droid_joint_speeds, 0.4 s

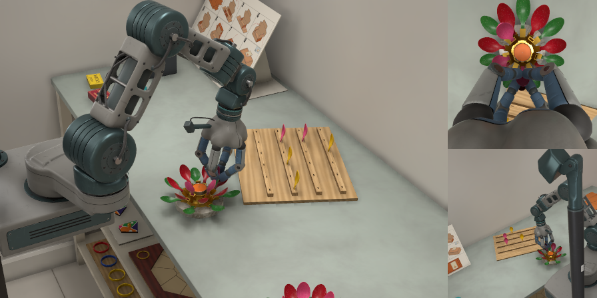R joints 73 -86 28 108 -6 53 -22, 434 -57 82, -17 2 -99, 76 64 -12, 9, tips 0 -12 155, 12 0 154, 0 16 156, -15 0 156. Torso joints 584. Base. Camera -285 -1374 1085, 42 74 -53, 88 -48 1

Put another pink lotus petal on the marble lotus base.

[-0.02, 0.02, -0.06, -0.02, -0.01, 0.08, 0.00, 0.94, 0.000, 0.000, 0.000, 0.000, 0.000, 0.000, 0.000, 0.000, 0.000, 0.000, 0.000, 0.000, 0.001, 0.000, 0.000, 0.000]
